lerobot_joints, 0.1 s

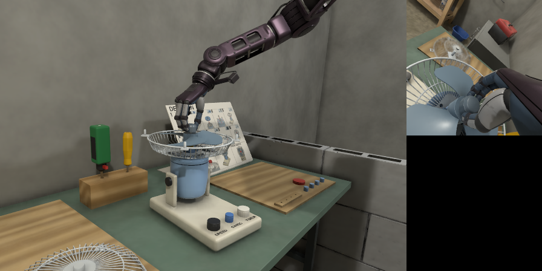R joints 54 56 -87 90 102 -36 -55, 443 -193 241, -1 -1 -100, 33 94 -1, 21, tips 12 24 104, 20 58 105, 6 58 105, -8 34 52, -17 33 47. Torso joints 910. Base. Camera 92 446 363, 43 -88 -20, -89 -45 4
{"j1.pos": 53.9, "j2.pos": 56.4, "j3.pos": -87.2, "j4.pos": 89.6, "j5.pos": 102.0, "j6.pos": -36.3, "j7.pos": -55.2, "grip.pos": 26, "thumb_x.pos": 12.4, "thumb_y.pos": 23.9, "thumb_z.pos": 103.8, "index_x.pos": 20.5, "index_y.pos": 58.1, "index_z.pos": 105.0, "middle_x.pos": 5.7, "middle_y.pos": 57.5, "middle_z.pos": 104.8, "ring_x.pos": -8.0, "ring_y.pos": 33.6, "ring_z.pos": 52.4, "little_x.pos": -17.4, "little_y.pos": 33.2, "little_z.pos": 47.2, "t1.pos": 910.4, "forward.pos": 0.0, "left.pos": 0.0, "turn_left.pos": 0.0}

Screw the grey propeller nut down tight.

{"j1.pos": 49.4, "j2.pos": 60.1, "j3.pos": -86.5, "j4.pos": 102.4, "j5.pos": 54.6, "j6.pos": -28.5, "j7.pos": 6.6, "grip.pos": 8, "thumb_x.pos": 14.8, "thumb_y.pos": 41.4, "thumb_z.pos": 98.2, "index_x.pos": 18.3, "index_y.pos": 47.4, "index_z.pos": 102.1, "middle_x.pos": 5.0, "middle_y.pos": 47.9, "middle_z.pos": 101.6, "ring_x.pos": -8.0, "ring_y.pos": 33.6, "ring_z.pos": 50.7, "little_x.pos": -16.9, "little_y.pos": 33.7, "little_z.pos": 46.0, "t1.pos": 910.2, "forward.pos": 0.0, "left.pos": 0.1, "turn_left.pos": 0.0}
